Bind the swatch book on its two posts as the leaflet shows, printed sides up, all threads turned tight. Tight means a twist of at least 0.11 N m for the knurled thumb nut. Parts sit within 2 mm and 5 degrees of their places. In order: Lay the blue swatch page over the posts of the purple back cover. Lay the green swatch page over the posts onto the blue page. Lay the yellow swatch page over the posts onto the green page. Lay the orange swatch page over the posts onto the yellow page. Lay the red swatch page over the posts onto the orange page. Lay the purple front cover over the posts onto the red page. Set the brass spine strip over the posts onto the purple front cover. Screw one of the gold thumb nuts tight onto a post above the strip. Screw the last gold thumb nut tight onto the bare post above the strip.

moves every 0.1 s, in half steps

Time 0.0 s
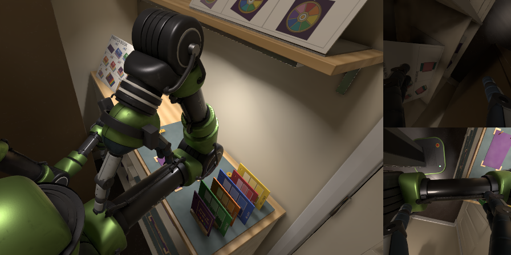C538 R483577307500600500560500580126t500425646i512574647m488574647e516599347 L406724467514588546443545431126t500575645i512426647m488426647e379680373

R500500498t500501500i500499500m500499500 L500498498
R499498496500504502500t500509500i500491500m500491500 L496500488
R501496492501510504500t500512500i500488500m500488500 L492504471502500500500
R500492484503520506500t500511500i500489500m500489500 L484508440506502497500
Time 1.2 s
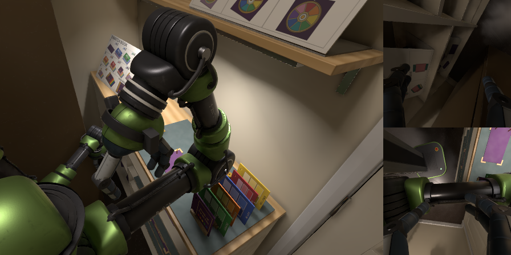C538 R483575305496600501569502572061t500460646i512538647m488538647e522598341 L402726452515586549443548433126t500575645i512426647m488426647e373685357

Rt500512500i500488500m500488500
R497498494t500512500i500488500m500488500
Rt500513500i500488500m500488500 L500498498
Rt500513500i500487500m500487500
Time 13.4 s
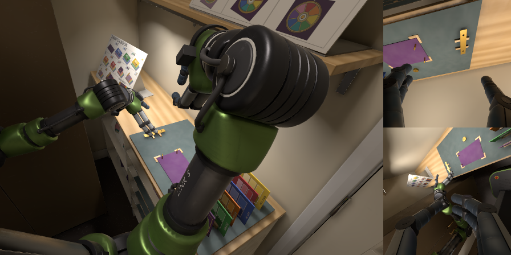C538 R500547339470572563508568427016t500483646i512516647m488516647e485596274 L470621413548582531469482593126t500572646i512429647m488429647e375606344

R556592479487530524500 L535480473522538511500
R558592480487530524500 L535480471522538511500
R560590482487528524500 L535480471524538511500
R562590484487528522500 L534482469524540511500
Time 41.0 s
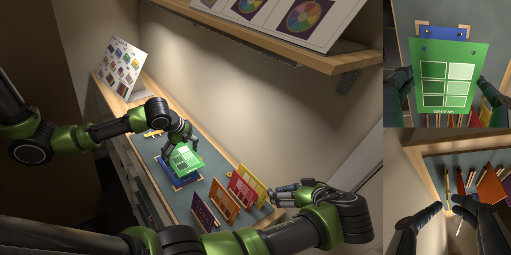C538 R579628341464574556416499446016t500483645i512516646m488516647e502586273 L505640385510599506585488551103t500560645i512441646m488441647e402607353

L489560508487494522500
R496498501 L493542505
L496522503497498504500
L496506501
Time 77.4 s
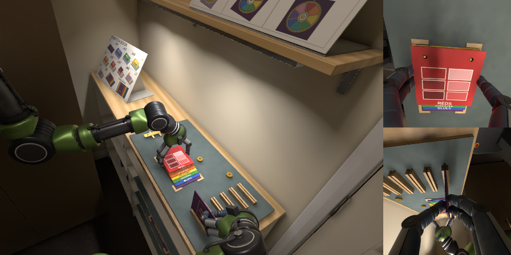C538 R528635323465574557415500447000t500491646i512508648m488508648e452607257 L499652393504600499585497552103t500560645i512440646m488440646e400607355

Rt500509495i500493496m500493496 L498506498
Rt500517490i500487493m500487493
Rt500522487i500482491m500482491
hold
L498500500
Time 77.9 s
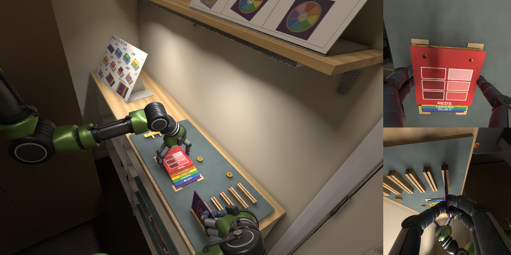C538 R528635323465575557415500447000t500493644i512507646m488507646e452607257 L499653393504600499585497552103t500560645i512440646m488440646e401607355

hold
hold
L498502500t500493501i500506501m500506501
L498506500t500499500i500500501m500500501
Lt500502500i500498500m500499500
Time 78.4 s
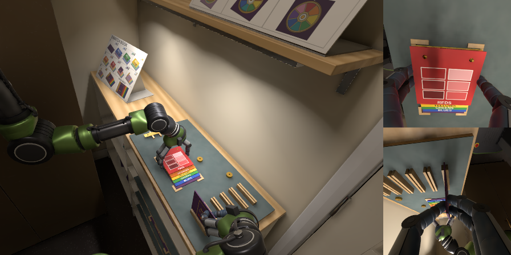C538 R528635323465575556415500447000t500493644i512507646m488507646e452607257 L499653393504600499585497552106t500561645i512438646m488438646e400607354

Lt500503500i500498500m500498500
L498496500t500504500i500497500m500497500
R498496498 L498488500t500507500i500493500m500493500
R498480498 L498464498t500509500i500492500m500491500
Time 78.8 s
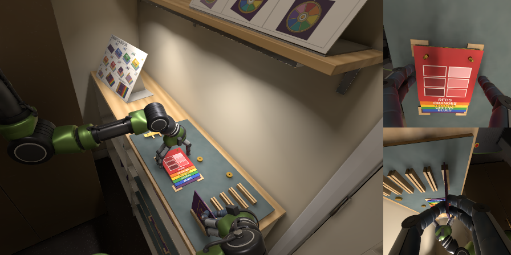C538 R528635323465575556415500447000t500493644i512507646m488507646e452607257 L499653393504600499585497552114t500566645i512434646m488435646e400607354

R498460498 L499436496502500498500m500494500
R498426500 L502408486507502489500
R498400500 L505390475512504482500t500500501
R498380500 L507384463517506474500
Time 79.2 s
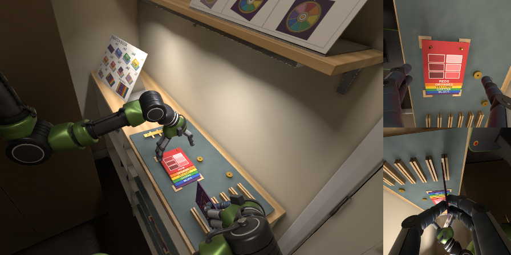C538 R528622323465575557415500447000t500493644i512507646m488507646e454607257 L500637390512599504585488551126t500573645i512429646m488429646e399607354

R496380501 L508382455522508469500
R497396508499500506500 L512382450524508465500
R499420522496500513500 L511384448523510463500
R500456544493500525500 L513402448523510463500
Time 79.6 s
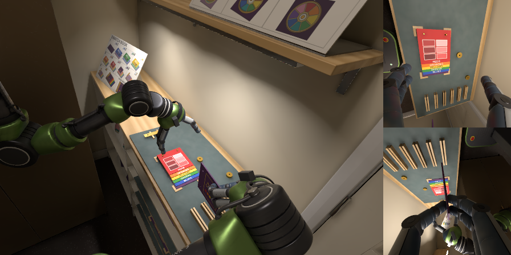C538 R528605325462574556415496447000t500493644i512507646m488507646e462606260 L502616382533593517583463543126t500572646i512429646m488429646e394608351

R502486564488502534500 L514428450523510463500
R500506579485502540500 L514460450525508462500
R501512583485502542500t500519489m500482491 L512482452525508460500
R499514583485504542500 L512498452525508462500
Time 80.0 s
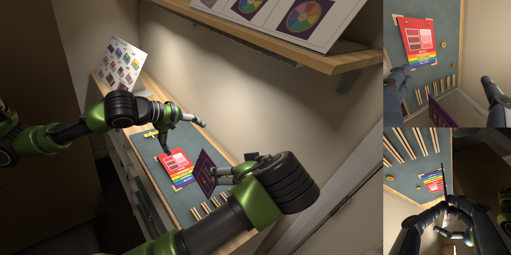C538 R528605336447568551418474449000t500493644i512507646m488507646e473602268 L505609375551582527575443533126t500572646i512429646m488429646e384607350

R500514581485504542500 L512502452524510465500
R500514581483504541500 L509504461518508471500
R501514583483504541500 L506502471512508480500
R501514583485504540500 L502502486507504489500
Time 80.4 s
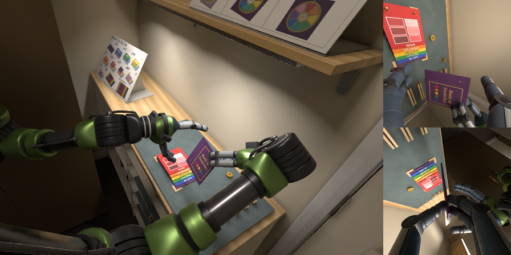C538 R528608353430556545428446455000t500493644i512507646m488507646e483596277 L508609368566567533564426521126t500572646i512429646m488429646e377607352

R500514579485504540500
R500512564488504534500 L498500498
R498508545491504523500
R497504525496502513500
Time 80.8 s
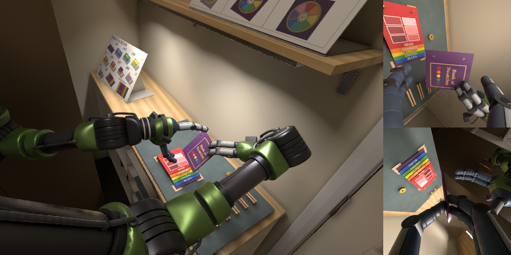C538 R528610364421544543440430461000t500493644i512507646m488507646e490589285 L508609367567566534563425520126t500572646i512429646m488429646e376607352

hold
hold
hold
hold
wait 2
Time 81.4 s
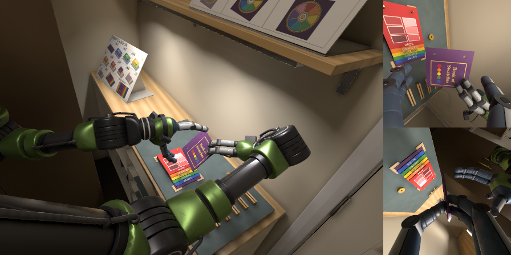C538 R528610364421543543441429461000t500493644i512507646m488507646e491589286 L508609367567566534563425520126t500572646i512429646m488429646e376607352

hold
R497498496
hold
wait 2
Rt500518491i500482491 L508506503
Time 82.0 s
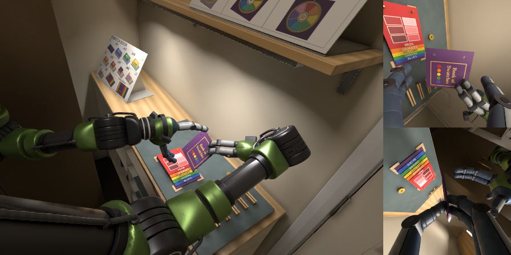C538 R528610364421543543441429461000t500493644i512507646m488507646e491589286 L508609367567566534563425520126t500572646i512429646m488429646e376607352

L519516508
L536530513498502498500
L545538516
L542534515
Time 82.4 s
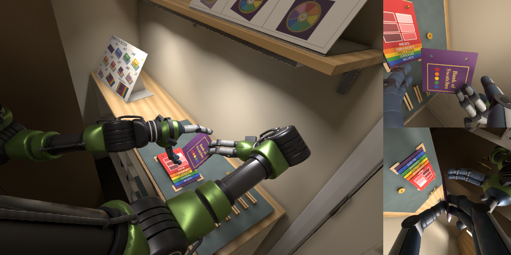C538 R528610364421543543441429461000t500493644i512507646m488507646e491589286 L513613369568566533563425520126t500572646i512429646m488429646e380607351

L530526510
hold
hold
hold
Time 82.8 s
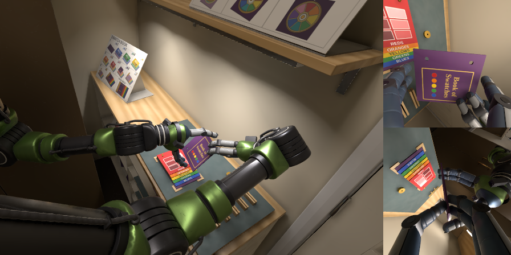C538 R528610364421543543441429461000t500493644i512507646m488507646e491589286 L517617371568566532563425521126t500572646i512429646m488429646e383607351

Lt500497500i500505501m500505501
Lt500489500i500513501m500513501
Li500513500m500513500
Lt500490500i500511500m500511500
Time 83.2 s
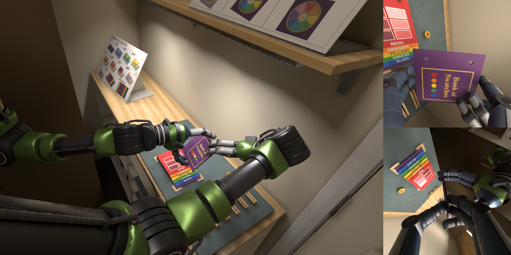C538 R528610364421543543441429461000t500493644i512507646m488507646e491589286 L517617371568566532563425520108t500564646i512439647m488439647e383607351

Lt500498500i500501500m500499500
Lt500496501i500502501m500502501
Lt500491502i500506502m500507502
Lt500487502i500511502m500512502
hold
Lt500486501i500511501m500512501
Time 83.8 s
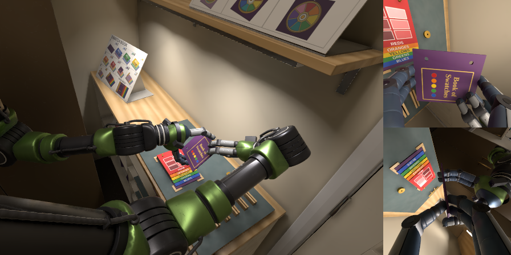C538 R528610364421543543441429461000t500493644i512507646m488507646e491589286 L517617371568566532563425520104t500561646i512440647m488440647e383607351

Li500511501
hold
Lt500487502
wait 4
L500498498
hold
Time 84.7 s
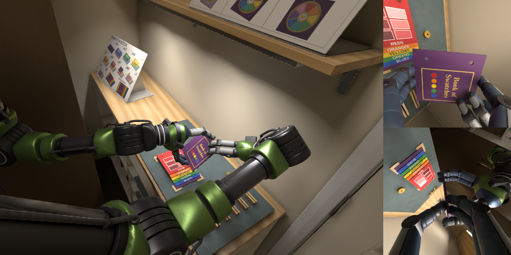C538 R528610364421543543441429461000t500493644i512507646m488507646e491589286 L517617371568566532563425520104t500561646i512440647m488441647e383607351

hold
Rt500509496i500491496m500490496
R498500500t500500501i500499500m500499500
Rt500498500i500501500m500501500
Rt500497500i500503500m500503500
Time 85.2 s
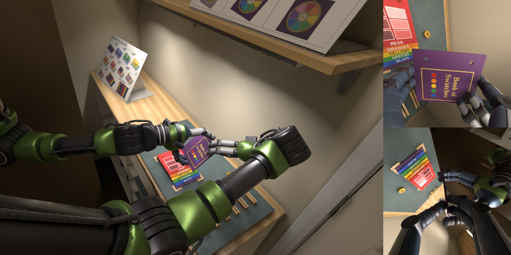C538 R528610364421543543441429461001t500491645i512508647m488509647e491589286 L518617371568566532563425520104t500561646i512440647m488440647e383607351

Rt500497499i500504499m500504499
Rt500493500i500507500m500507500
hold
hold
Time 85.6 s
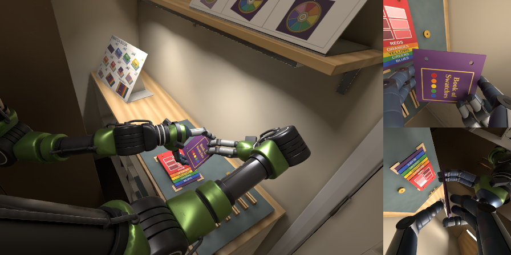C538 R528610364421543543441429461012t500485645i512514646m488514646e491589286 L518617371568566532563425520104t500561646i512440647m488440647e383607351

hold
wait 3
R507492493
R524484483500500498500
R538480465503500494500 L496500501498500500500
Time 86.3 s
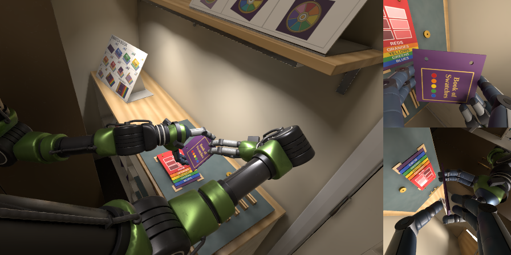C538 R531609363421544543440430461015t500484645i512516647m488516647e492588286 L518617371568566532563425520104t500561646i512440647m488440647e383607351

R546484448506500483500 L494502503497500504500
R540496432509498475500 L489510509493496511500
R529508426511498464500 L482520518489494522500
R516518423515496460500 L477532525482492529500
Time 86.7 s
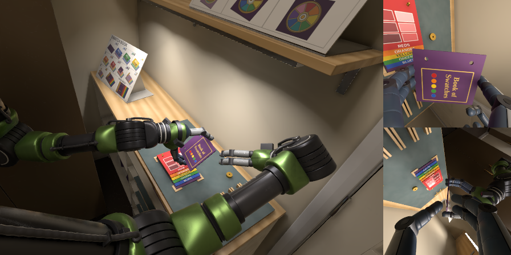C538 R538609351429553545430443457015t500484645i512516647m488516647e492590281 L516619373562573530568432526104t500561646i512440647m488440647e384607351

R510522426515496458500 L474536532478490535500
R508524426515496458500 L472540532477490537500
R508524426515496458500 L472540534477490539500
R508526426515496458500 L472540534477490539500
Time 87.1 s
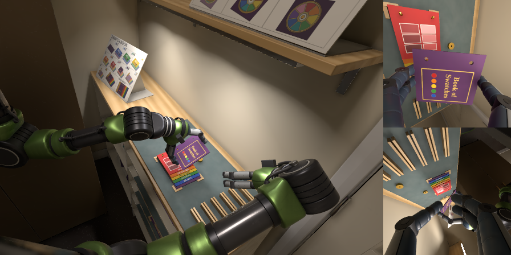C538 R540614338443566549419467451015t500484645i512516647m488516647e484597272 L511627379542588522579453538104t500561646i512440647m488440647e389608351

R508524426515496458500 L472540534479490537500
R508524426515496460500 L472540534479490537500
R509522428515496462500 L472540534479490537500
R506520441512498468500 L472546534477490537500
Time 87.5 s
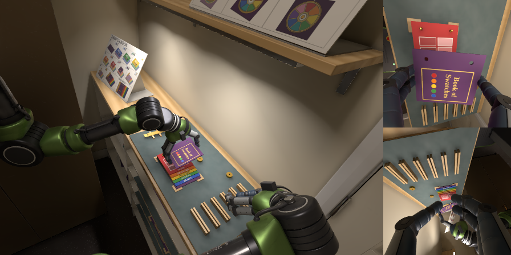C538 R543618326459573555415492447015t500484645i512516647m488516647e473602264 L506635384520597511585477548104t500561646i512440647m488440647e397607352

R505514461509498477500 L472560534479490537500
R501508480 L478568529482492533500
L483566520487494524500
R498500498500500498500 L489548511
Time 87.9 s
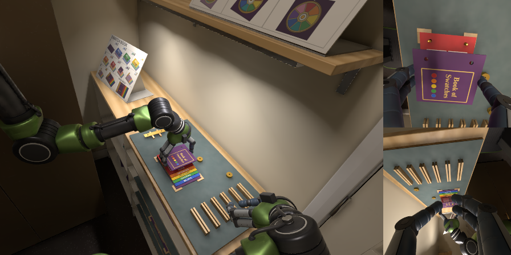C538 R544620322464574556416500446015t500484645i512516647m488516647e469604261 L502646389502600501585498553104t500561646i512440647m488440647e404607355

L493524505497498504500
hold
hold
hold
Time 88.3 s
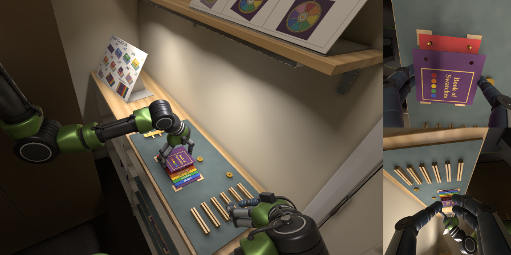C538 R544620322465575556415500447015t500484645i512516647m488516647e469604261 L501648389501600500584500554104t500561646i512440647m488440647e404606355

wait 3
L500498500
hold
hold
L498500500
hold
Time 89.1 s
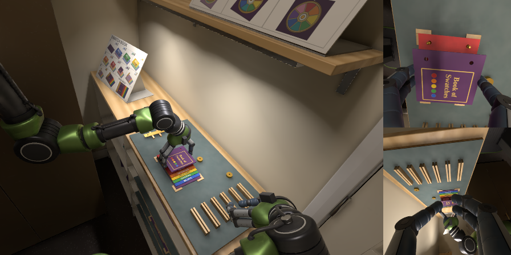C538 R544620322465575556415500447015t500484645i512516647m488516647e469604261 L501648389501600500584499554104t500561646i512440647m488440647e404606355

hold
L495500505
L489504511
L484508518498500500500
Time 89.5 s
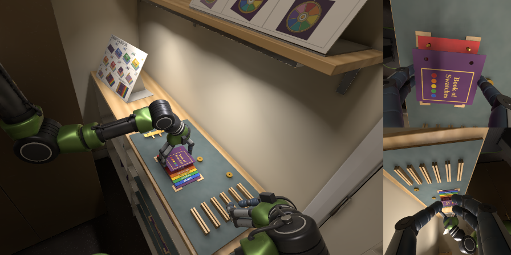C538 R544620322465575556415500447015t500484645i512516647m488516647e469604261 L501649390501600500584500554104t500561646i512440647m488440647e404606355

L481510523
L483508520498500500500
L486506514
L493504507
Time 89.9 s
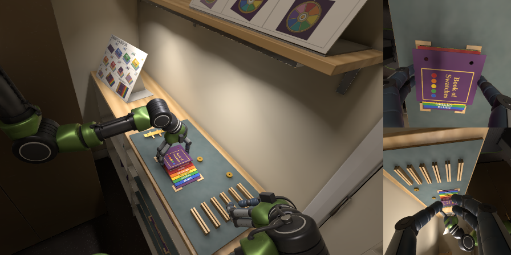C538 R544620322465575556415500447015t500484645i512516647m488516647e469604261 L498650394501600498584500554104t500561646i512440647m488440647e403607355

L496506503
L498510500
L498512500
L498510500
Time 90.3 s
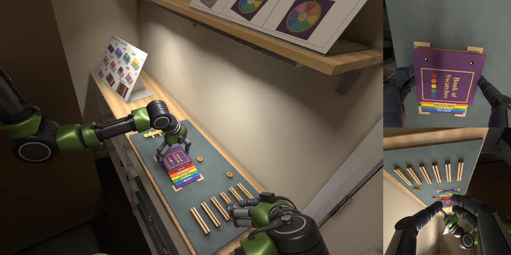C538 R544620322465575556415500447015t500484645i512516647m488516647e469604261 L498652394500600499584500554104t500561646i512440647m488440647e402607355

L498506500
hold
hold
L498506500
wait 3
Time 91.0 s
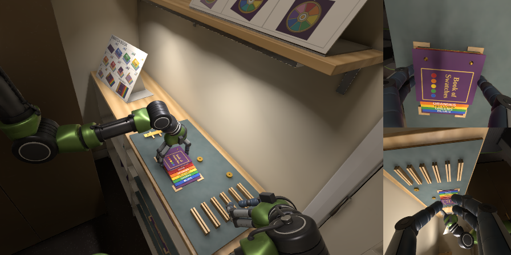C538 R544620322465575556415500447015t500484645i512516647m488516647e469604261 L498653394500600498584501554104t500561646i512440647m488440647e402607355

Lt500488502i500510502m500510502
Lt500495502i500504502m500504502
Lt500502502i500497502m500497502
Lt500511500i500494501m500494501
L496504499t500510500i500489500m500489500
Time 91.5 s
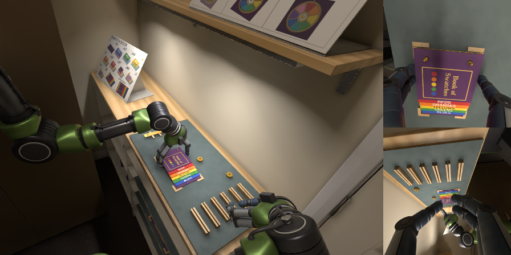C538 R544620322465575556415500447015t500484645i512516647m488516647e469604261 L498653394500600499584501554116t500567647i512435648m488435648e402607355

Li500490499m500490499
Lt500505499
R498498498 Li500498499m500498499
hold
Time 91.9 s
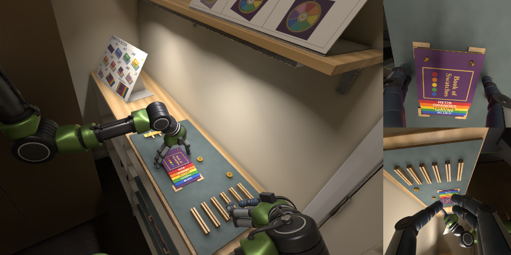C538 R544620322465575556415500447015t500484645i512516647m488516647e469604261 L498654394500600499584500554126t500574646i512426647m488426647e402607355

L498486500t500492500i500508500m500508500
L498462500t500488500i500512500m500512500
L495446507500494500500i500511500m500511500
L490446515500484500500t500490499i500510499m500510499
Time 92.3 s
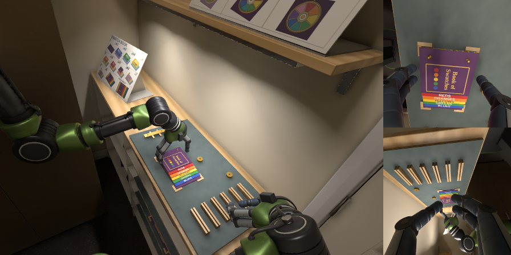C538 R544620322465575556415500447015t500484645i512516647m488516647e469604261 L498649394501600499584500554109t500564646i512437647m488437647e402607355

L483462524500472500500t500490499i500511499m500511499
L480480533500464500500t500489500i500511500m500511500
L477492537502458500500t500488500i500512500m500512500
L475498542502454500500t500488497i500513496m500513496
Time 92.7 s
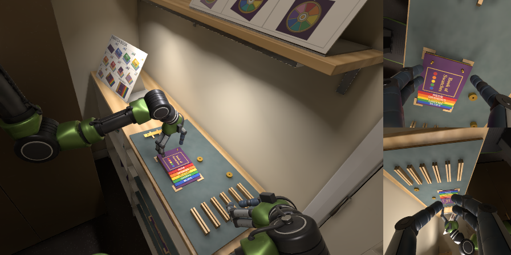C538 R544620322465575556415500447015t500484645i512516647m488516647e469604261 L494644400501600499569500572081t500549646i512452647m488452647e403607356

L473500542502454500500t500488493i500512493m500512493
L473500542502454502500t500487487i500513486m500513486
L473498540504454501500t500488486i500512487m500512487
L475498540504454501500t500489490i500511491m500510491
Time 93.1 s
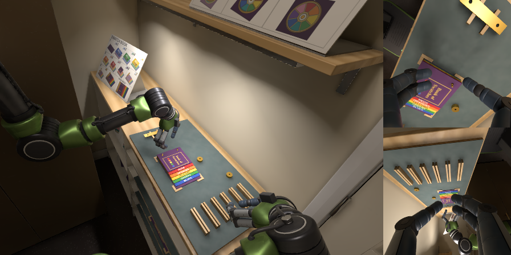C538 R544620322465575556415500447015t500484645i512516647m488516647e469604261 L490644407501600500549499587051t500535634i512467634m488467634e404606357

L473500540502454500500t500490495i500510496m500510496
L473500542502454500500t500490499i500510499m500511499
L473500542502454502500t500498500i500501500m500501500
L475498542502454502500t500496498i500503499m500502499
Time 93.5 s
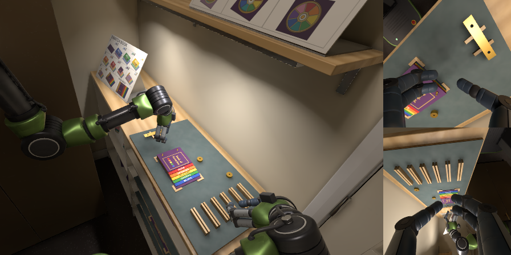C538 R544620322465575556415500447015t500484645i512516647m488516647e469604261 L486644414501600502523498597030t500524630i512477631m488478631e405606358

L475498540502454502500t500495500i500505500m500505500
L475498540504454499500t500495500i500505500m500505500
L473500540504454501500t500496501i500505500m500505500
L473498542502454502500t500498499i500502499m500501499
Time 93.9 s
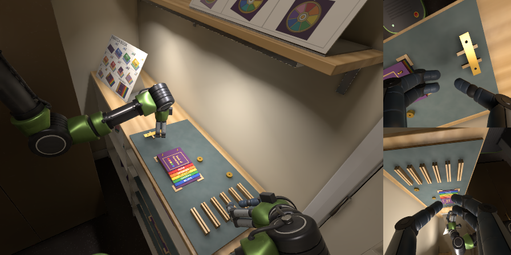C538 R544620322465575556415500447015t500484645i512516647m488516647e469604261 L481644422499600504492496600021t500520629i512482630m488481630e408605361

L473502542502454502500t500495498i500504499m500504499
L475506542502454500500t500498499i500501500m500501500
L475512540502454500500t500497499i500502500m500503500
L475518540502454500500t500502502i500499501m500499501
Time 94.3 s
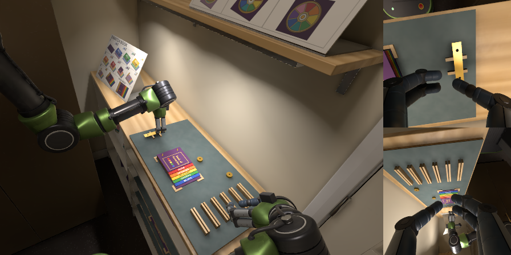C538 R544620322465575556415500447015t500484645i512516647m488516647e469604261 L477646429498600504464496593016t500517628i512484630m488484630e412604364

L476526535502458502500
L482528529502466502500
L486526518502478502500t500501500
L493520509
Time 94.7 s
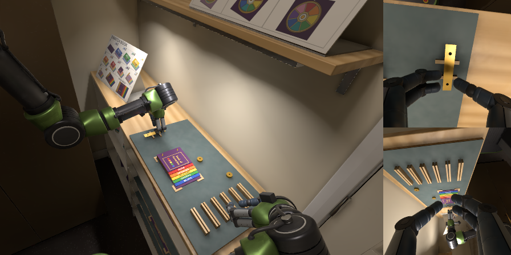C538 R544620322465575556415500447015t500484645i512516647m488516647e469604261 L474650434497600504447494584019t500519630i512483631m488483631e414603367

L496514503
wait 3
L498498498
hold
L498500498
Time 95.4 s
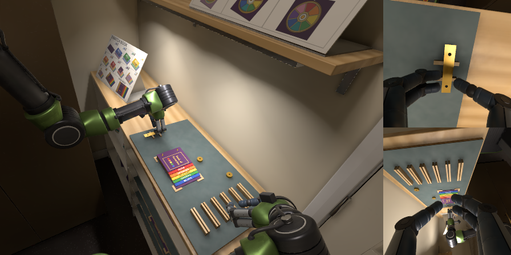C538 R544620322465575556415500447015t500484645i512516647m488516647e469604261 L474652434497600505446494584019t500519629i512483631m488482631e414603368

L496506499
L496510497
L494512497
L494510497
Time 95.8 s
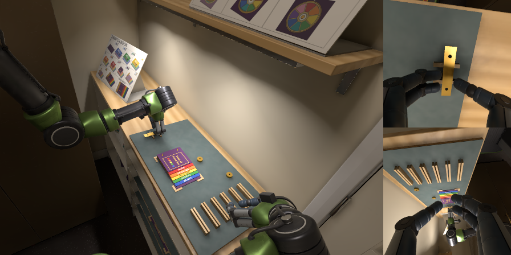C538 R544620322465575556415500447015t500484645i512516647m488516647e469604261 L473654434496600505446494584019t500519629i512483631m488482631e414603367

L494510499
L496510499
L498512498
L498512498
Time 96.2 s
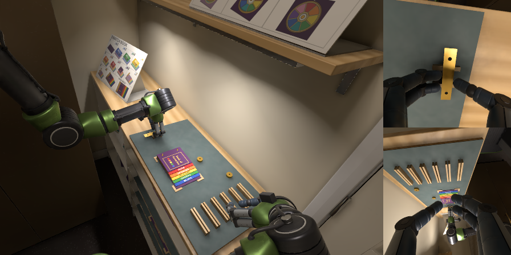C538 R544620322465575556415500447015t500484645i512516647m488516647e469604261 L473656434497600505446494584019t500519629i512483631m488482631e413603367

L498512498
L498512498
L498512498
L498510498
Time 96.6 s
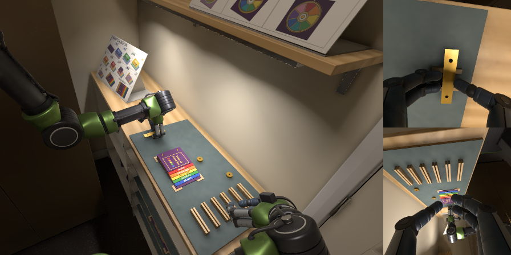C538 R544620322465575556415500447015t500484645i512516647m488516647e469604261 L473658434497600505446494584019t500519629i512483630m488483630e413603367

L498498500
Li500499501
hold
Li500499501
